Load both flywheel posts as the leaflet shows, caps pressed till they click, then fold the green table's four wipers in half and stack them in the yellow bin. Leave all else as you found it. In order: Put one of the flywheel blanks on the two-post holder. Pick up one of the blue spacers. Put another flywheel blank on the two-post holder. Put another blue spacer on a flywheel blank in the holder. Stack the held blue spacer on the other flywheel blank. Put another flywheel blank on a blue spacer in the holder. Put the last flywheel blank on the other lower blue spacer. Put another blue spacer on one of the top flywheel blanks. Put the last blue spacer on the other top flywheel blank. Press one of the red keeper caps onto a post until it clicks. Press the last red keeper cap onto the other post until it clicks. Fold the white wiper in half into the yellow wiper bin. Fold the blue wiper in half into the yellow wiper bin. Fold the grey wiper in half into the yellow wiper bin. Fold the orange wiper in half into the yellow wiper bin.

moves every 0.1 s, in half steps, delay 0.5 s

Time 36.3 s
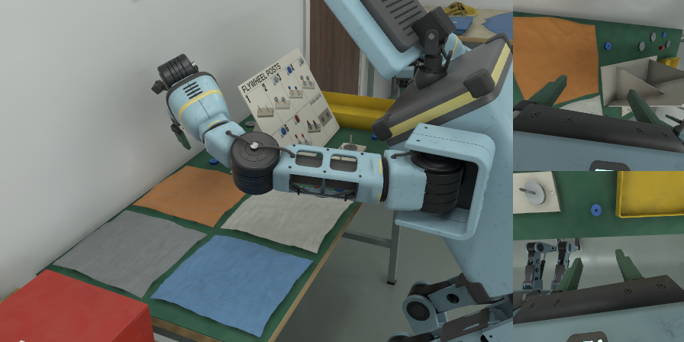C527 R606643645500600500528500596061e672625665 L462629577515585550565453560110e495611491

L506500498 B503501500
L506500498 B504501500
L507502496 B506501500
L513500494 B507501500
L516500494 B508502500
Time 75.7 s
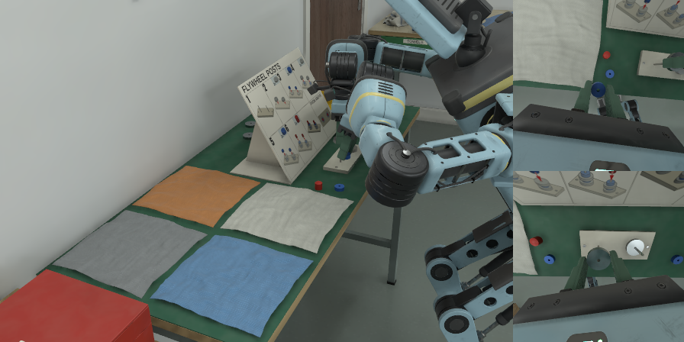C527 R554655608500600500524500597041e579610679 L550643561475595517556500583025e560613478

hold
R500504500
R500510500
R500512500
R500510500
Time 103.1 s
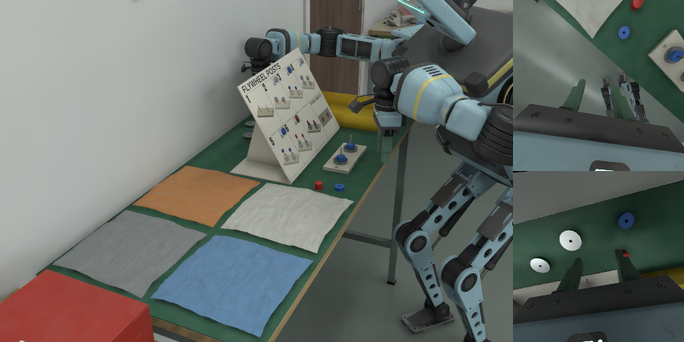C527 R502664699506600497547500588058e562617742 L575646563500600500503500600047e620606502

R500502500
Re498518498
Re496524496
R502502500e500526498
Re498524496
Re498522496
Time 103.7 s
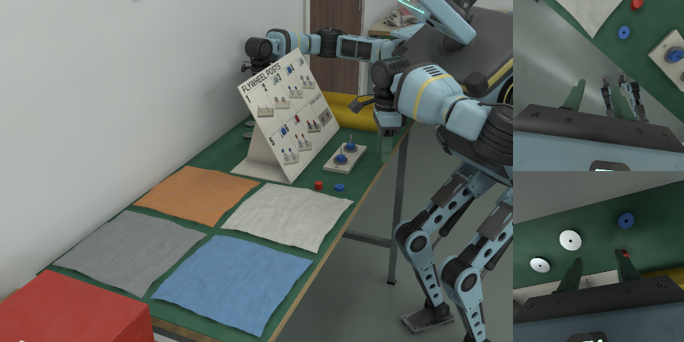C527 R502664699506600497547500588058e562618742 L575646563500600500503500600047e620606502

Re497522494
Re495524491
R500502498498502498500e497524492
Re497526492
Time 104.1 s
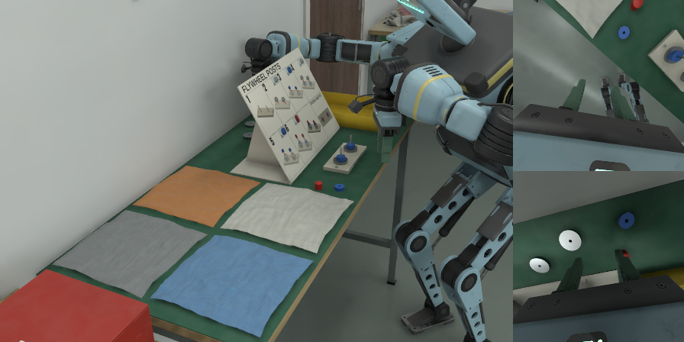C527 R502664699506600497547500589058e561623741 L575646563500600500503500600047e620606502

R500500500500500500500
Re500508498
hold
hold
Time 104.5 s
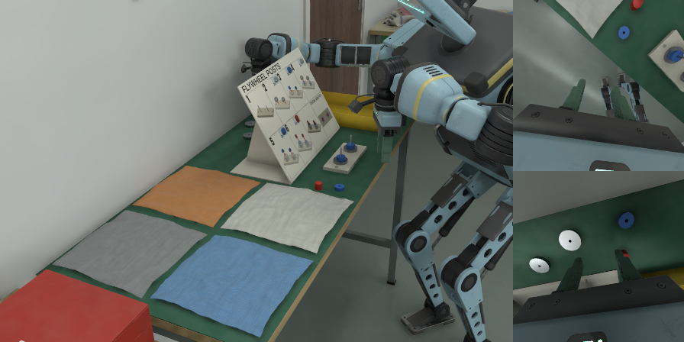C527 R502664699506600497547500588058e561628740 L575646563500600500503500600047e620606502

hold
hold
R495502491
R490506479
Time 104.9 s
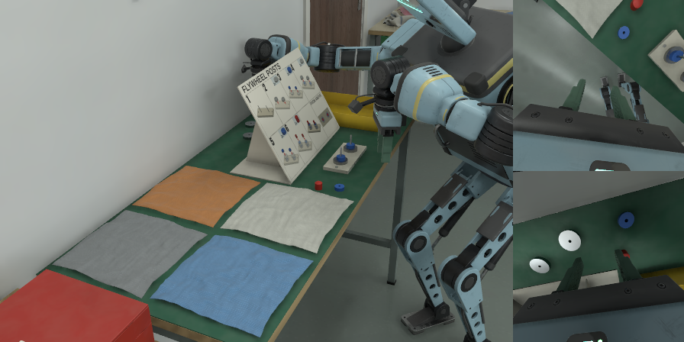C527 R502664699506600497547500588058e560631739 L575646563500600500503500600047e620606502

R483508468e479502475
R478508461498500498500e473492471
R475510457e472492467
R477510455e470498462
R479508455500500500500
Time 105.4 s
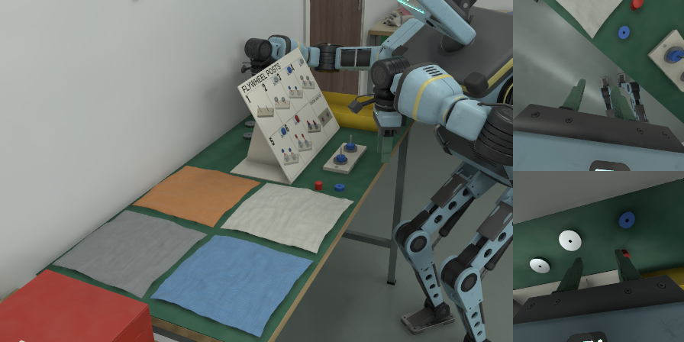C527 R502664698506600497547500588058e560632738 L575646563500600500503500600047e620606502

R479504453e476500463
R479502453e476492463
R481502454e476494461
R481502454e476496459
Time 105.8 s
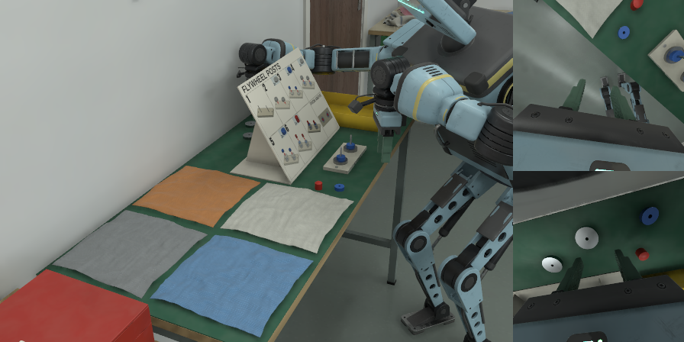C527 R497667690508600496547500588058e555631732 L575646563500600500503500600047e620606502

R481502456e478500459
R486502462
R491502473
R495500487
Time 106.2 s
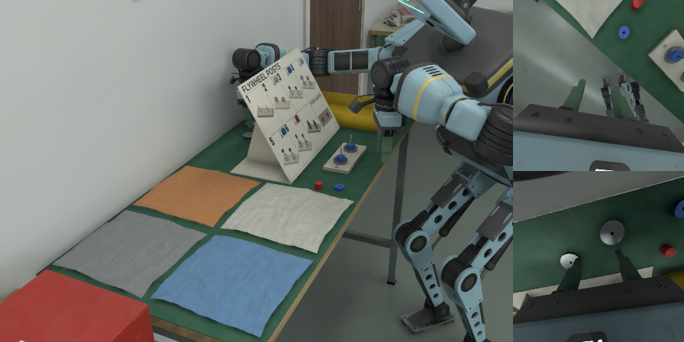C527 R492668680508600496547500588058e549631723 L575646563500600500503500600047e620606502

hold
hold
hold
hold
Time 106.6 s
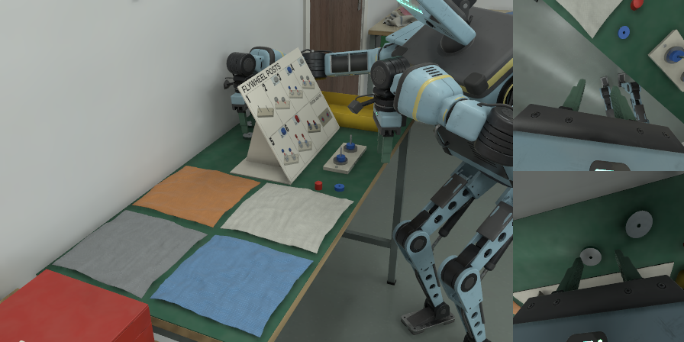C527 R488669670508600495547500588058e545631715 L575646563500600500503500600047e620606502

R499508494
R499516490
R501518492
R500514496
R500514498
R500512500
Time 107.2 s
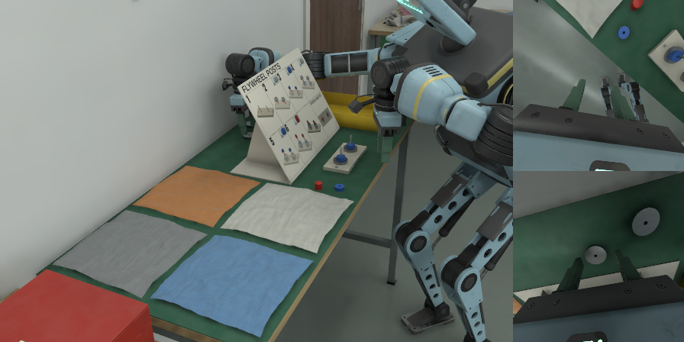C527 R488669668508600495547500588058e544631714 L575646563500600500503500600047e620606502

R500508500
hold
hold
hold
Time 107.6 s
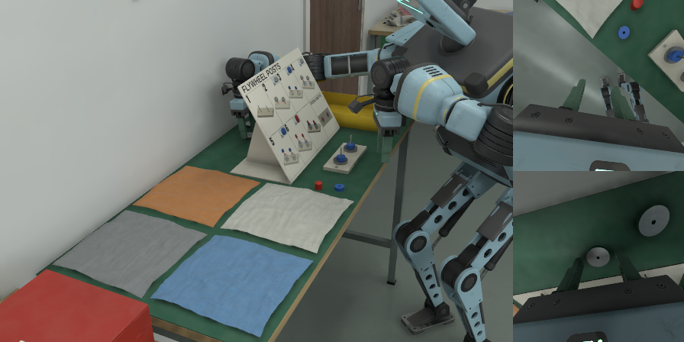C527 R488672667508600495547500588058e544633713 L575646563500600500503500600047e620606502

hold
R502500500
R502500500500500500495
R502500500
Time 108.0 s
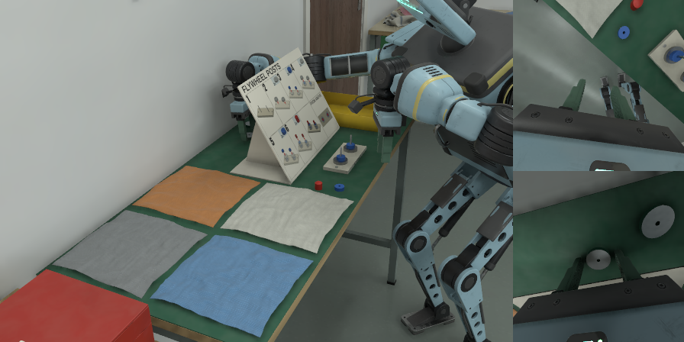C527 R488674667508600495547500588058e544633713 L575646563500600500503500600047e620606502

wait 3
R500500500500500500495
R500500500500500500495
R500500500500500500495
R500500500500500500495
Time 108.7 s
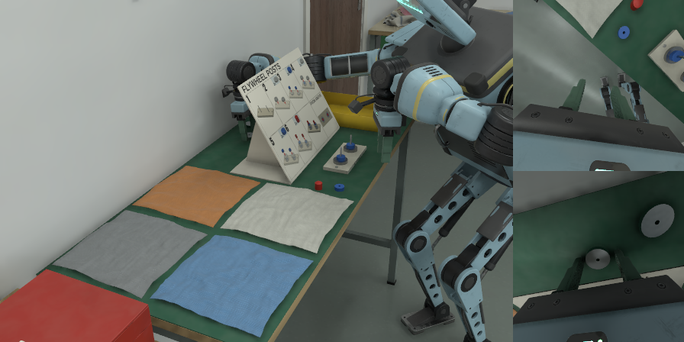C527 R488674667508600495547500588058e544633713 L575646563500600500503500600047e620606502

R500500500500500500495
R500500500500500500495
R500500500500500500495
hold
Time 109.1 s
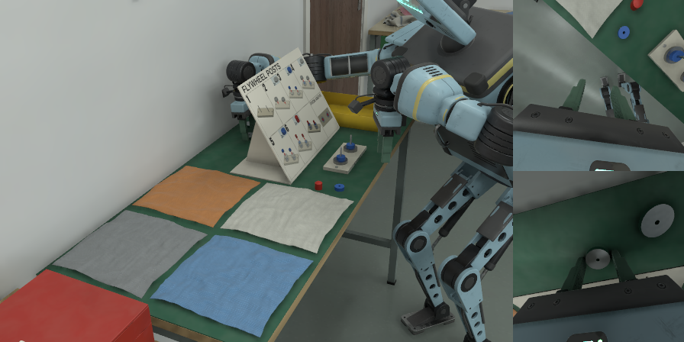C527 R488674667508600495547500588046e544633713 L575646563500600500503500600047e620606502

R500500500500500500495
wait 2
R500490502
R501482508
R506478521502500500500
R512478536
R517484548
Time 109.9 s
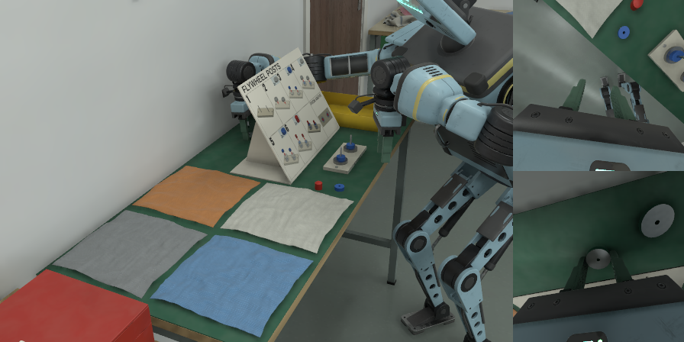C527 R488674667508600495547500588041e544633713 L575646563500600500503500600047e620606502

R522492557
R523496561
R525494561
R528492557
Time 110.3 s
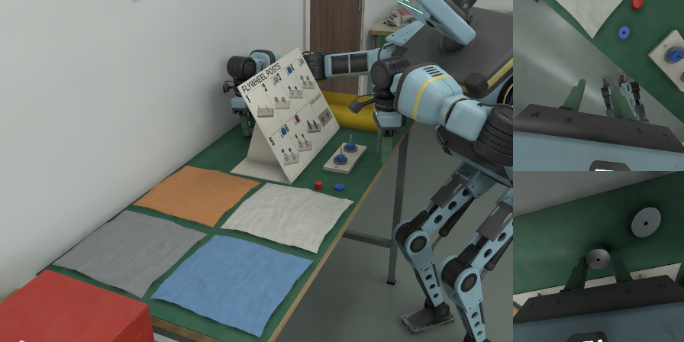C527 R489670670508600496547500588041e545632715 L575646563500600500503500600047e620606502

R528488555
R528486557
R526484555
R521486545
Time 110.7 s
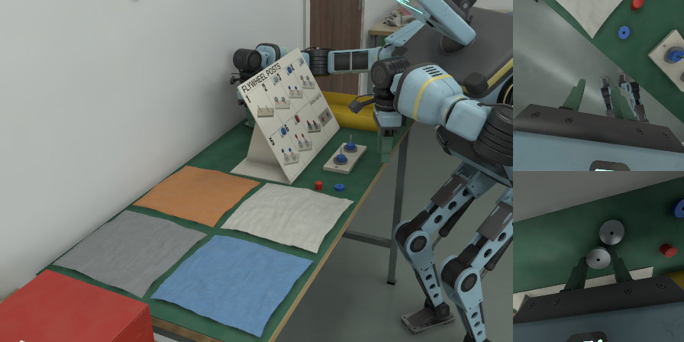C527 R494668683507600496547500588041e550631725 L575646563500600500503500600047e620606502

R517492530
R508496515
hold
hold
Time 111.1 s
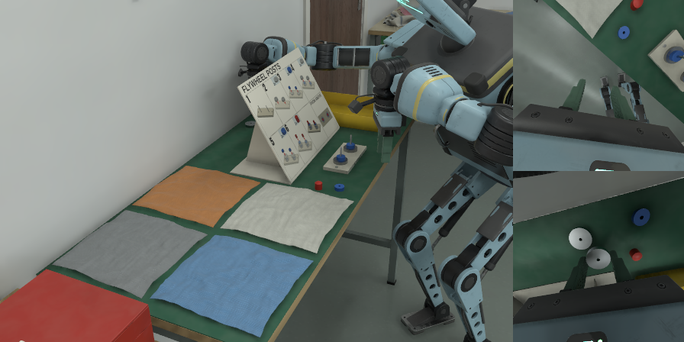C527 R500665695507600497547500588041e557629736 L575646563500600500503500600047e620606502

Re502492502
Re500484502
Re502480504
Re502480504
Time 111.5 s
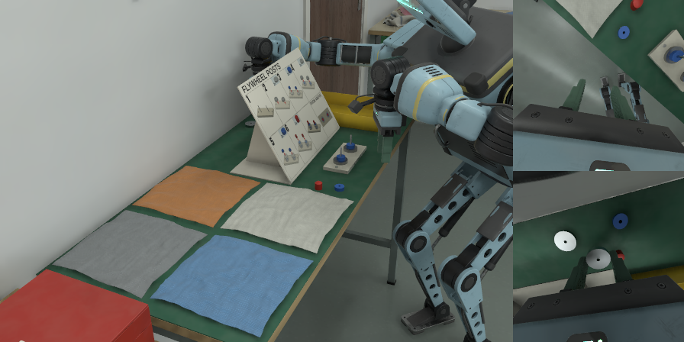C527 R503664701507600497547500588041e562627741 L575646563500600500503500600047e620606502

R500498500e502478504
Re500478502
R500498500
R500498502e502486502
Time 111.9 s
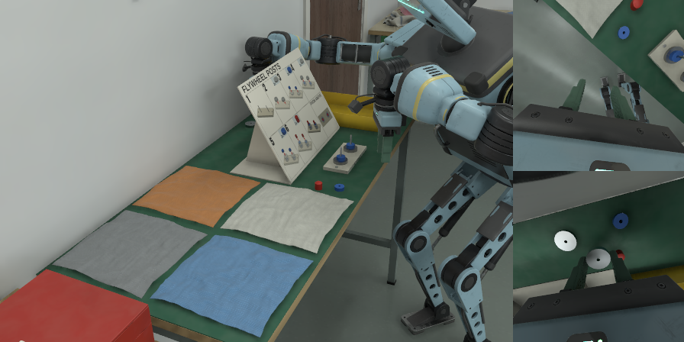C527 R503664701508600497547499588041e562625742 L575646563500600500503500600047e620606502

Re504480504
hold
R500498500e502488502
hold
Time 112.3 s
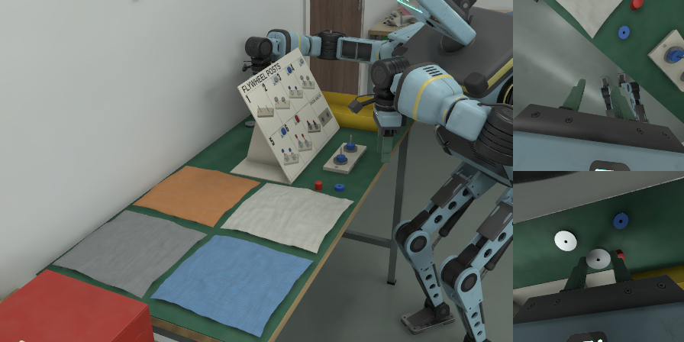C527 R503664701508600496547500588041e562621742 L575646563500600500503500600047e620606502

hold
hold
R510496515500496500500
R522492535500494500500
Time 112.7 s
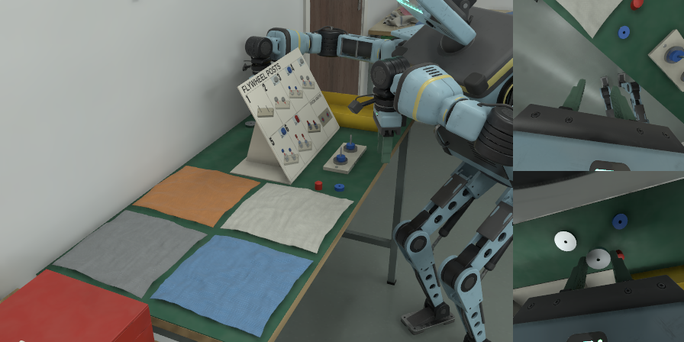C527 R503664701508600496547500588041e563618743 L575646563500600500503500600047e620606502

R532488552500492500500
R541486565500490500500
R546484570500490498500
R549482566500488498500
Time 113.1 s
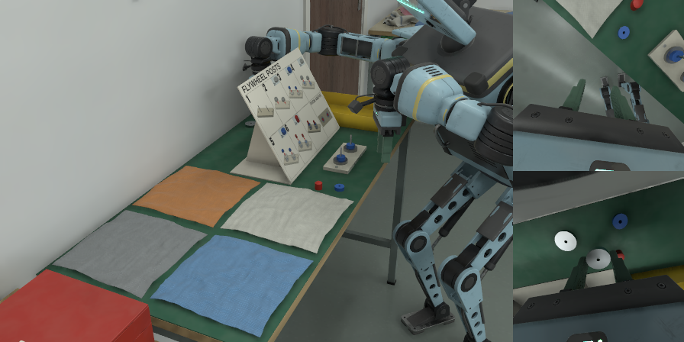C527 R503664701508600496547500588041e563616743 L575646563500600500503500600047e620606502

R549478548500480500500
R549474532500472500500
R547470525500470498500
R546470523500472498500
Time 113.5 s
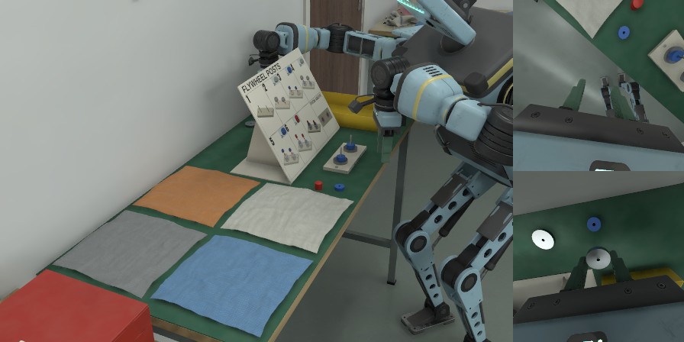C527 R511661713508600497541500591041e571616750 L575646563500600500503500600047e620606502

R538476518500476500500
R527484513500484500500
R513492508500492498500
hold
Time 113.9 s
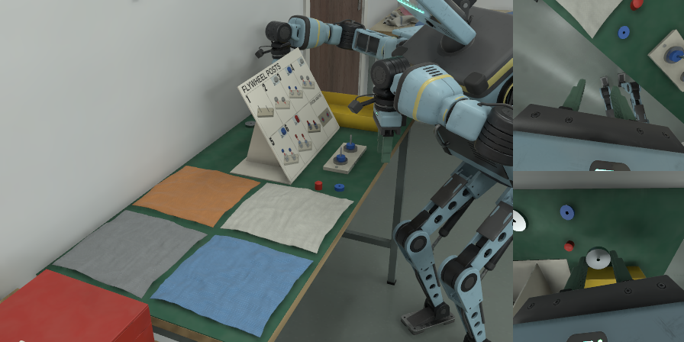C527 R522656723508600498524500597041e583616757 L575646563500600500503500600047e620606502

hold
hold
B500503497
B501507491
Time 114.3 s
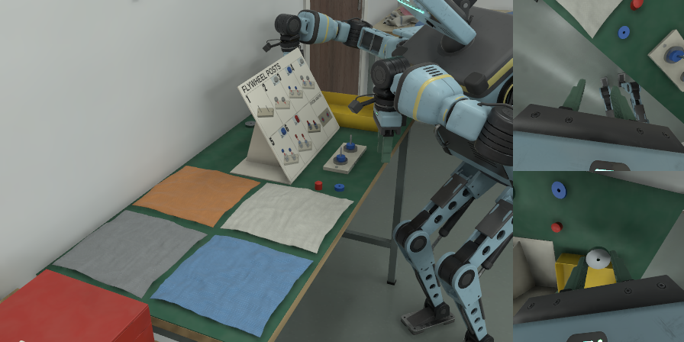C527 R530651727508600500509500600041e590615760 L575646563500600500503500600047e620606502

B502512484
B503517477
B503521471
B504525467
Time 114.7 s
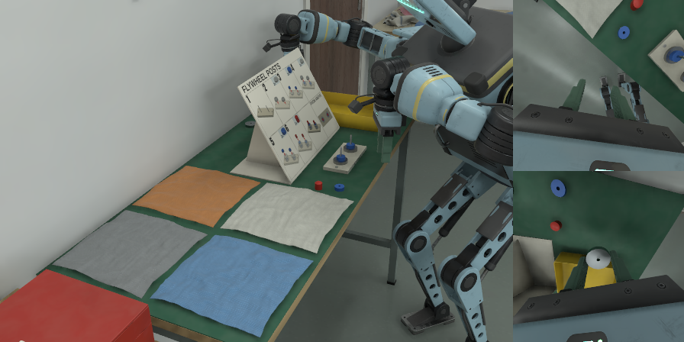C527 R530651727509600500509500600041e590615760 L575646563500600500503500600047e620606502

B505528462
R500498498 B506531458
B506533455
B506534453
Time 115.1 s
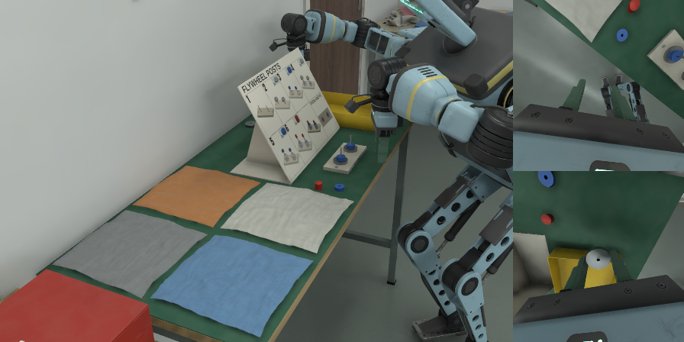C527 R537651728509600499514500599041e597615759 L573646562500600500509500600047e615606499

B507535451
B507536451
B507536451
B506535452
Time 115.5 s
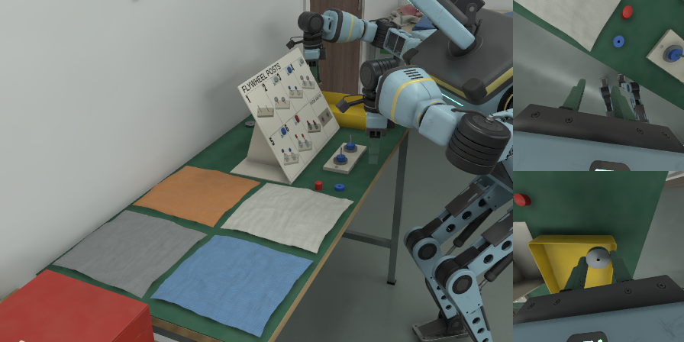C527 R552651730509600498526500596041e615615754 L568646561500600500521500598047e603606493

B506534455
B505531458
B505528461
B504525466
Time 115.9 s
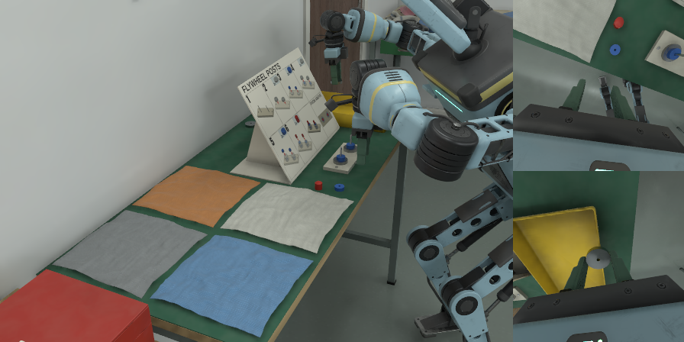C527 R571651730509600497540500591041e637615744 L561646561500600500535500594047e586606489

B504521472
B503517477
B502513483
B501508489
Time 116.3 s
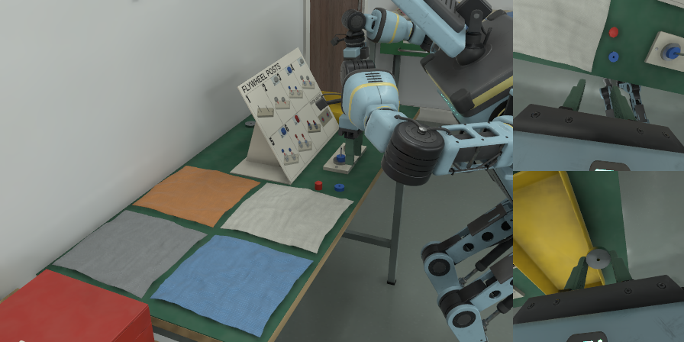C527 R589651727508600496553500585041e656615732 L555646561500600500548500588047e569606486

hold
hold
hold
hold
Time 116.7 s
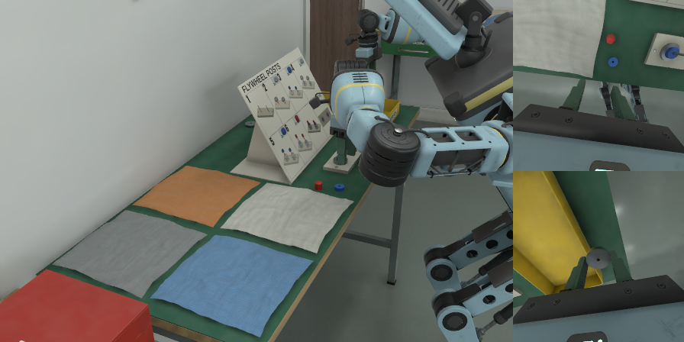C527 R598651725508600495560500580041e667615723 L552646562500600500555500583047e558606486

hold
R494500483500498500500
R488500461500494500500
R480498441500490500500
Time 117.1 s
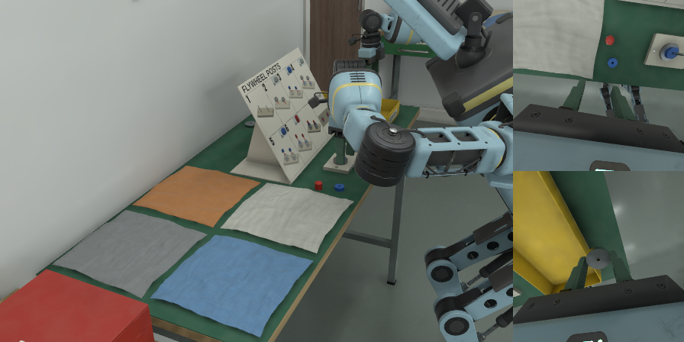C527 R600651725508600495561500580041e669615721 L551646562500600500556500583047e556606486

R475498425500490500500
R472500420500488500500
R472500418500488500500
R473500417498488501500
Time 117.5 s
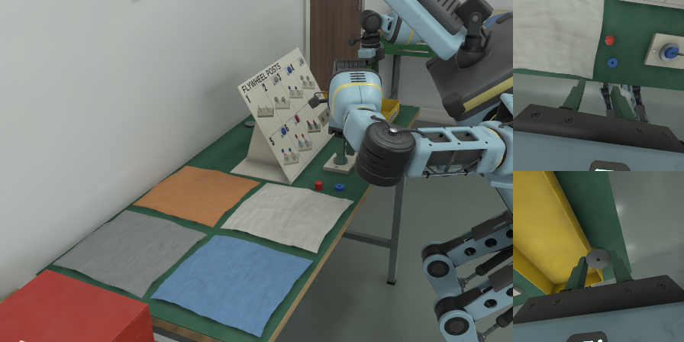C527 R599651722508600495560500580041e669615721 L551646562500600500556500583047e556606486

R473500417498488501500
R472500418500488500500
R472500420500488500500
R472500420500488500500e431494496
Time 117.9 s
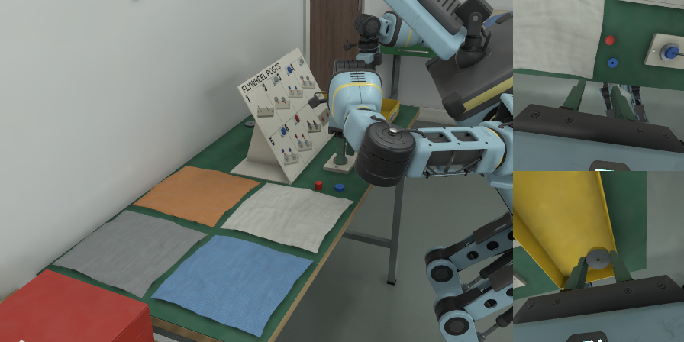C527 R594651706508600496552499585041e662615722 L551646562500600500556500583047e556606486

R472498418500488500500e427492491
R470500419498490501500e424494486
R468502420498492501500
R468504420500494500500
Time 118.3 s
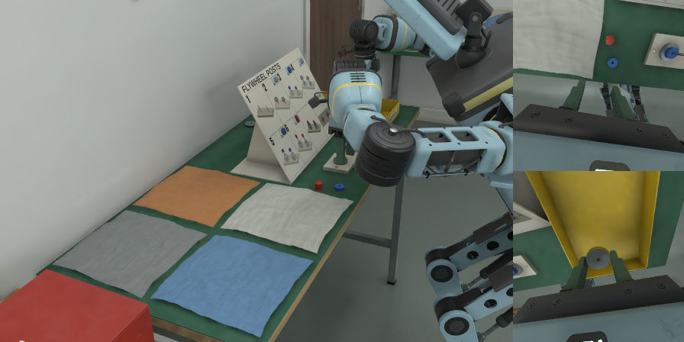C527 R587651687509600497544499590041e650615722 L551646562500600500556500583047e556606486

R468504420500496500500
R466504421501496502500
R465502419499494503500
R467502418498494501500e425492456
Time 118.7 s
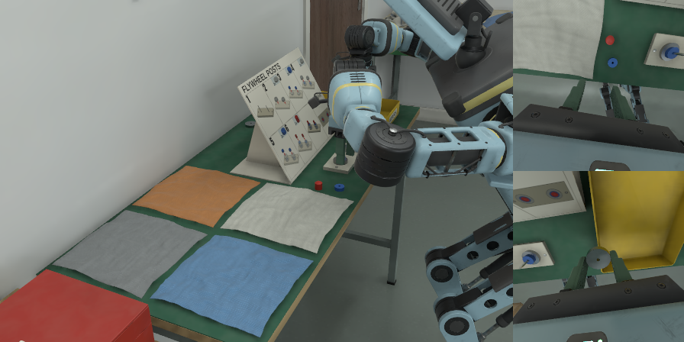C527 R581651669509600497537500593041e634614720 L551646562500600500556500583047e556606486

R466504421500496500500e426490449
R466504421500496500500e428496444
R466504421500494500500e435496443
R468504420500494500500
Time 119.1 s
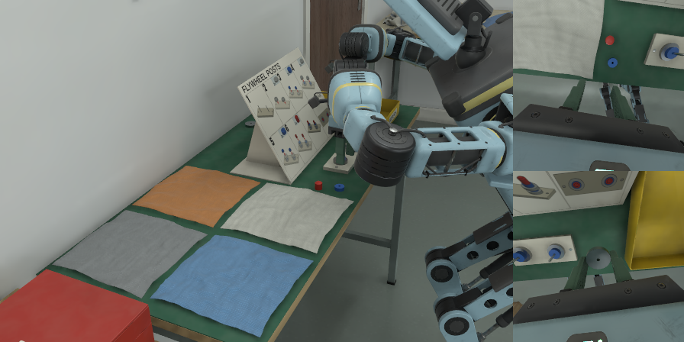C527 R573652651509600498533499594041e615614713 L551646562500600500556500583047e556606486

R468502420499494503500
R468504420499494503500
R467502423500496500500
R474502437500496500500
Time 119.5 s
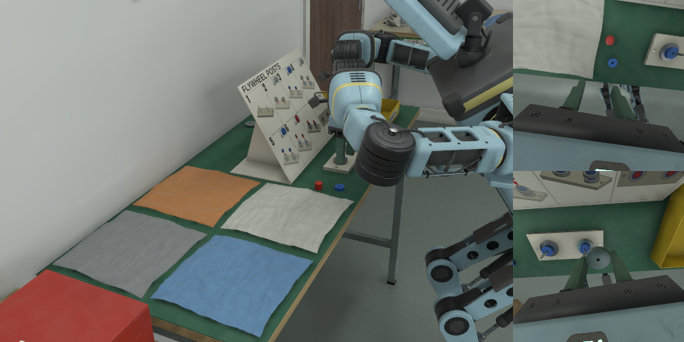C527 R566653634509600498529500596041e598613702 L551646562500600500556500583047e556606486

R483502455
R491500478
hold
hold
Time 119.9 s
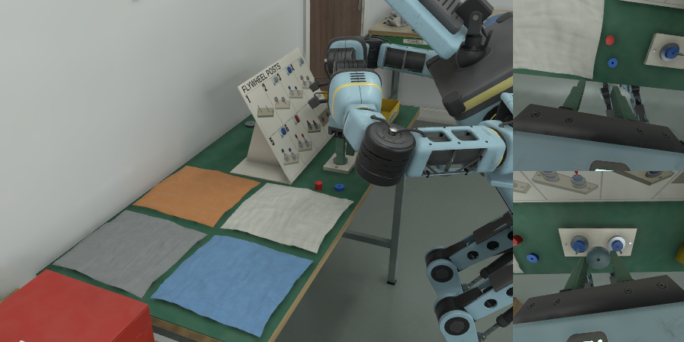C527 R558654616509600498525500597041e585612687 L551646562500600500556500583047e556606486

hold
hold
R500508500
R499514503
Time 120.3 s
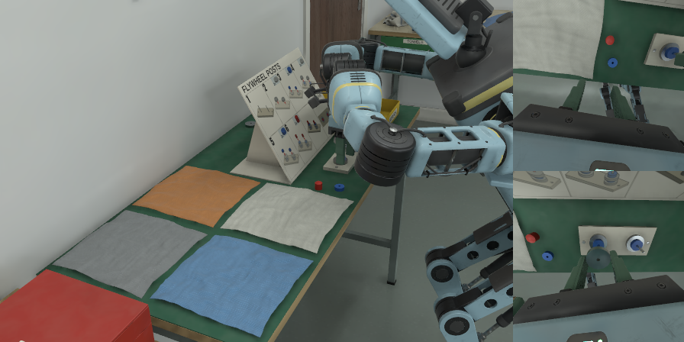C527 R555654608509600498524499597041e579612677 L551646562500600500556500583047e556606486

R499516503
R501514502
R500508500
R500502500
hold
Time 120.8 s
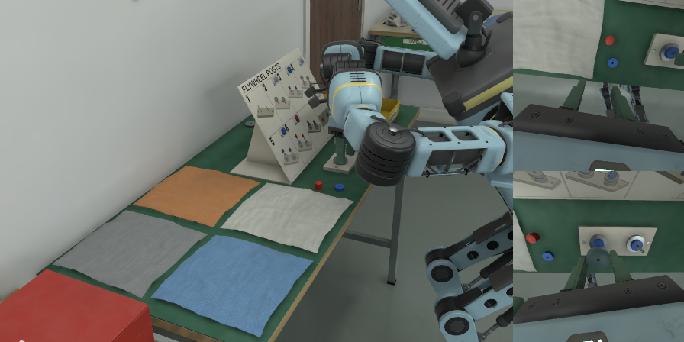C527 R555655608509600498524500597041e579613678 L551646562500600500556500583047e556606486

hold
hold
R500502500
R501504502
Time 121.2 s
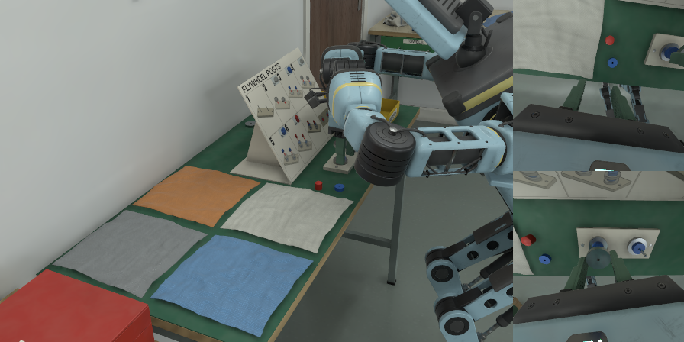C527 R555658608509600498524500597041e579614678 L551646562500600500556500583047e556606486

R501508502
R500508500
R502508499
R500510500
R500510500e500496500
R499508498
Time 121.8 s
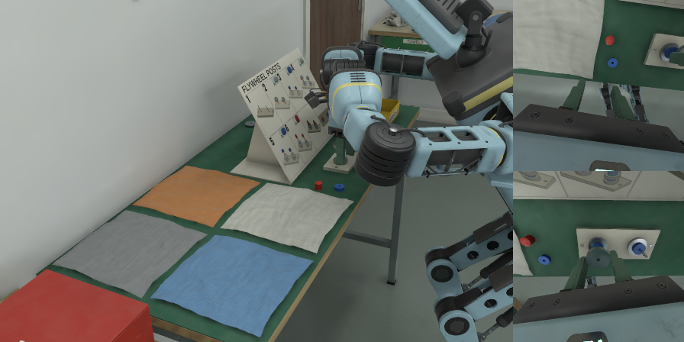C527 R555658608509600498524500597041e579615678 L551646562500600500556500583047e556606486

hold
hold
R500500500
hold
